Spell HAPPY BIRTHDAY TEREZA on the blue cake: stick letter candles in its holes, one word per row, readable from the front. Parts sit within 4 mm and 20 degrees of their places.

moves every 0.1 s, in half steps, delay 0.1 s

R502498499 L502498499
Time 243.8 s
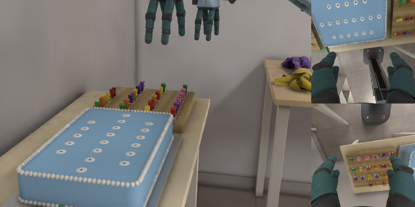C518 R541543576500600500467500406111t519434631i519566631m481566631r481434631e606500615 L505530477500600500533500594112t519566631i519434631m481434631r481566631e541488411

B501501504
B504502514
R502500499 L502500499 B509505529
B514507544
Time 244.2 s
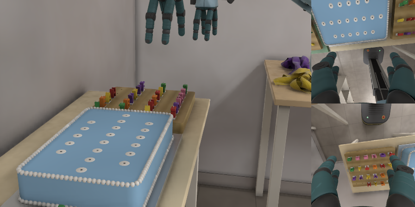C518 R539543574500600500469500405111t519434631i519566631m481566631r481434631e604500614 L505529474500600500531500595112t519566631i519434631m481434631r481566631e542488409

B517510556
B520512565
B521513572
B522513576
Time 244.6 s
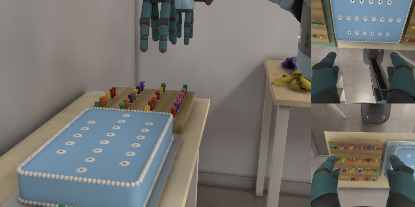C518 R517544555500600500486500401111t519434631i519566631m481566631r481434631e578500607 L501530452500600500514500599112t519566631i519434631m481434631r481566631e548488395

B522513576
B522513573
B520512567
B518511559
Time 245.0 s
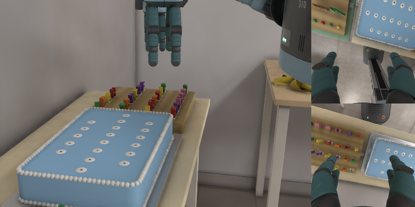C518 R496544526500600500507500400111t519434631i519566631m481566631r481434631e544500591 L503530422500600500493500600112t519566631i519434631m481434631r481566631e561488377

B514508548
B510506534
B506503519
hold
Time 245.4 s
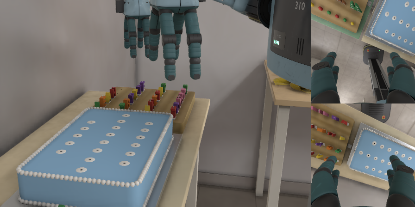C518 R487544507500600500520500402111t519434631i519566631m481566631r481434631e524500575 L506530404500600500480500598112t519566631i519434631m481434631r481566631e571488366

hold
hold
hold
hold
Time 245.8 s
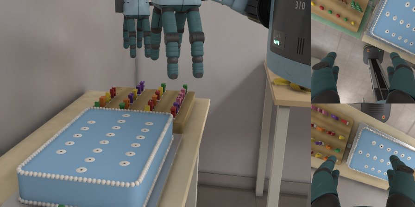C518 R487543507500600500520500402111t519434631i519566631m481566631r481434631e522500574 L507530405500600500480500598112t519566631i519434631m481434631r481566631e572488366

hold
hold
hold
hold
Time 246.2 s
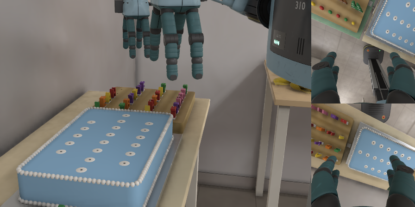C518 R487544507500600500520500402111t519434631i519566631m481566631r481434631e522500574 L507530404500600500480500598112t519566631i519434631m481434631r481566631e572488366

R503506510498494504500t500511500i500490500m500490500r500510500
R506512518494488506500t500512500i500488500m500488500r500512500
R508522530492478510500t500511500i500489500m500489500r500511500
R510528541488472512500t500510499i500490499m500490499r500510499
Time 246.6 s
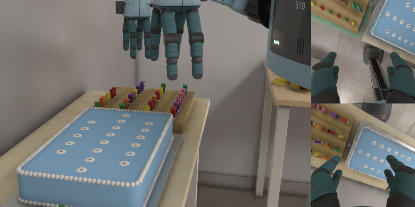C518 R487545508498600498524499403096t519444631i519557632m481557632r481443632e523501576 L507530404500600500480500598112t519566631i519434631m481434631r481566631e572488366

R510532548485466514500t500511500i500489500m500489500r500511500
R510536552483464515500t500511500i500489500m500489500r500511500
R511536554484462516500t500512500i500489500m500489500r500511500
R511538554484462516500t500512500i500489500m500489500r500511500
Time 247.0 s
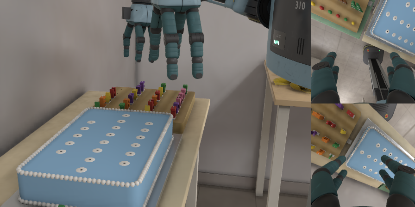C518 R488550516492599489542494410072t519457631i519545631m481545631r481455631e530506586 L507530404500600500480500598112t519566631i519434631m481434631r481566631e572488366

R513538553486462515500t500512500i500489500m500489500r500511500
R513538553486462515500t500512500i500489500m500489500r500511500
R514538555484462516500t500512500i500488500m500488500r500512500
R512538556484462516500t500511500i500488500m500488500r500512500
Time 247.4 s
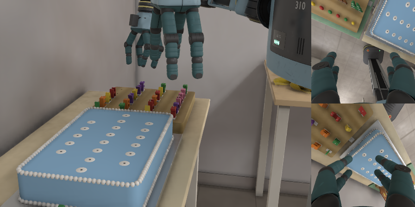C518 R490557524486597478561491422045t519471631i519533631m481533631r481467631e542512595 L507530404500600500480500598112t519566631i519434631m481434631r481566631e572488366

R514538555484462516500t500506500i500488500m500488500r500512500
R514540555484462516500t500504500i500494500m500494500r500506500
R513540553484462516500i500498499m500498499r500502499
R511542554484462516500t500506499i500493498m500493498r500507498
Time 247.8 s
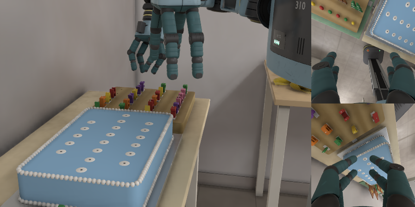C518 R491563533484593466578491438025t519480631i519522632m481522632r481478632e556517602 L507530404500600500480500598112t519566631i519434631m481434631r481566631e572488366

R513542553484462516500t500501500i500498500m500497500r500502500
R513544553484462516500t500499500i500498500m500498500r500502500
R514546550484462516500
R511548549486464515500
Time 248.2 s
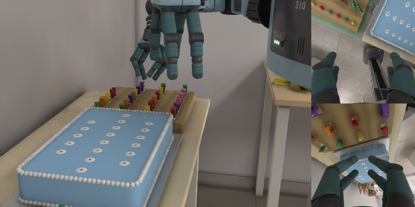C518 R493570541484587454590493456021t519482631i519519631m481519631r481481631e567519604 L507530404500600500480500598112t519566631i519434631m481434631r481566631e572488366

R510548545486464515500e523512500
R511546538488468514500
R509548532490476511500
R508548525494484506500
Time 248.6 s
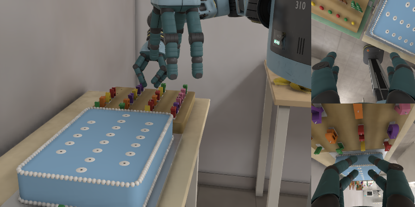C518 R495578548487582444597498475022t519481631i519519631m481519631r481481631e573520605 L507530404500600500480500598112t519566631i519434631m481434631r481566631e572488366

R507544519
R504536511
R503522505501500502500
hold
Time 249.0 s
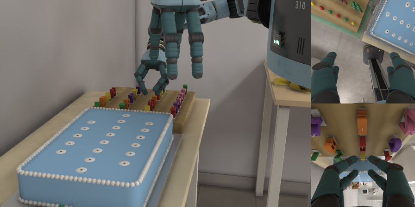C518 R495585551489581442598499480022t519481631i519519631m481519631r481481631e573521605 L507530404500600500480500598112t519566631i519434631m481434631r481566631e572488366

hold
R502500499
hold
hold
hold
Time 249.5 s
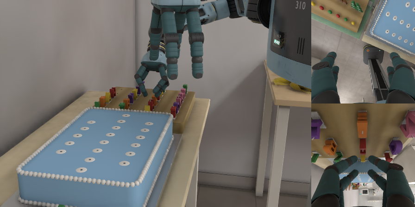C518 R495586551488581442598500480022t519481631i519519631m481519631r481481631e573521605 L507530404500600500480500598112t519566631i519434631m481434631r481566631e572488366

hold
R503496498
hold
hold
R503498498
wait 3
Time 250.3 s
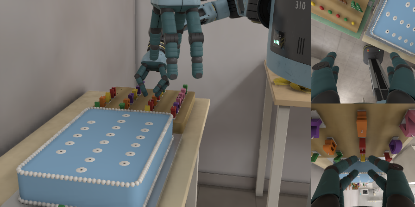C518 R496586551488581442598500480022t519481631i519519631m481519631r481481631e573521605 L507530404500600500480500598112t519566631i519434631m481434631r481566631e572488366

R500514500
R500528500
R500538500
R500536500t500505500i500496500m500496500r500504500
R503528501
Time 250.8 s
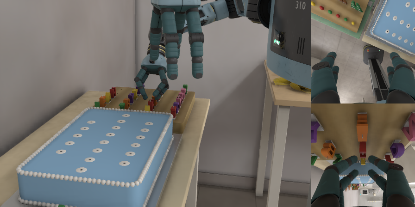C518 R495589551488581442598500480022t519481631i519519631m481519631r481481631e571521605 L507530404500600500480500598112t519566631i519434631m481434631r481566631e572488366

R503516501t500505500i500496500m500496500r500504500
Rt500505500i500496500m500496500r500504500
R502502499t500504500i500496500m500496500r500504500
Rt500501500i500499500m500499500r500501500
